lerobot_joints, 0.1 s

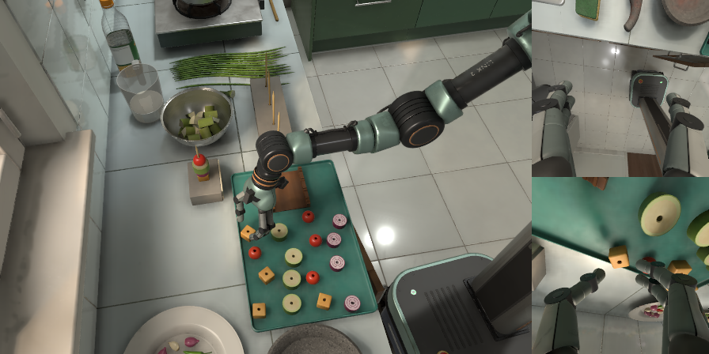R joints 43 2 50 12 -74 -119, 709 -212 60, 33 17 -93, -45 89 0, 42, tips 0 -30 146, 12 29 146, -12 29 147. L joints -21 136 122 -60 49 -61, 411 362 278, 0 0 -100, 0 -100 0, 126, tips 0 75 145, 12 -74 147, -12 -74 147. Torso joints 775. Base. Camera 768 300 1014, -12 -55 -82, -97 25 -3
{"right_j1.pos": 43.1, "right_j2.pos": 1.6, "right_j3.pos": 50.1, "right_j4.pos": 11.8, "right_j5.pos": -73.6, "right_j6.pos": -119.1, "right_grip.pos": 34, "right_thumb_x.pos": 0.0, "right_thumb_y.pos": -30.2, "right_thumb_z.pos": 145.7, "right_index_x.pos": 11.5, "right_index_y.pos": 29.3, "right_index_z.pos": 146.4, "right_middle_x.pos": -11.5, "right_middle_y.pos": 29.3, "right_middle_z.pos": 146.6, "left_j1.pos": -20.7, "left_j2.pos": 135.9, "left_j3.pos": 122.1, "left_j4.pos": -59.7, "left_j5.pos": 48.9, "left_j6.pos": -60.6, "left_grip.pos": 100, "left_thumb_x.pos": 0.0, "left_thumb_y.pos": 75.1, "left_thumb_z.pos": 145.4, "left_index_x.pos": 11.5, "left_index_y.pos": -74.1, "left_index_z.pos": 146.5, "left_middle_x.pos": -11.5, "left_middle_y.pos": -74.1, "left_middle_z.pos": 146.5, "t1.pos": 774.9, "forward.pos": 0.0, "left.pos": 0.0, "turn_left.pos": 0.0}

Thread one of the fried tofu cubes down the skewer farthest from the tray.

{"right_j1.pos": 43.6, "right_j2.pos": 1.5, "right_j3.pos": 46.0, "right_j4.pos": 11.9, "right_j5.pos": -70.2, "right_j6.pos": -119.8, "right_grip.pos": 34, "right_thumb_x.pos": 0.0, "right_thumb_y.pos": -30.7, "right_thumb_z.pos": 144.9, "right_index_x.pos": 11.5, "right_index_y.pos": 29.4, "right_index_z.pos": 146.4, "right_middle_x.pos": -11.5, "right_middle_y.pos": 29.8, "right_middle_z.pos": 146.6, "left_j1.pos": -20.7, "left_j2.pos": 136.0, "left_j3.pos": 122.1, "left_j4.pos": -59.6, "left_j5.pos": 48.9, "left_j6.pos": -60.7, "left_grip.pos": 100, "left_thumb_x.pos": 0.0, "left_thumb_y.pos": 75.2, "left_thumb_z.pos": 145.4, "left_index_x.pos": 11.5, "left_index_y.pos": -74.1, "left_index_z.pos": 146.5, "left_middle_x.pos": -11.5, "left_middle_y.pos": -74.1, "left_middle_z.pos": 146.5, "t1.pos": 774.9, "forward.pos": -0.1, "left.pos": -0.1, "turn_left.pos": 0.0}
